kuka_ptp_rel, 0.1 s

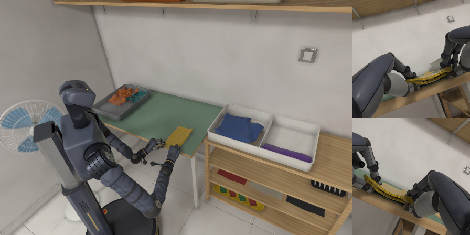R joints 27 28 -69 87 -109 -27 154, 535 36 780, 59 63 -50, 45 26 86, 5, tips 14 31 125, 22 51 126, 4 50 126, -12 47 122, -28 49 109. L joints 11 30 -69 99 -85 -76 122, 484 116 779, 91 -2 -42, -41 -24 -88, 2, tips 16 -34 126, 25 -50 126, 9 -51 127, -10 -42 56, -22 -42 51. Torso joints 652. Base. Camera 121 -997 1880, 32 73 -60, 88 -46 -9

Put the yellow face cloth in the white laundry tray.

R: GRIP(0.0)
L: PTP_REL {A1 0.02, A2 0.01, A3 0.05, A4 0.21, A5 0.08, A6 0.04, A7 -0.22}
L: GRIP(0.0)
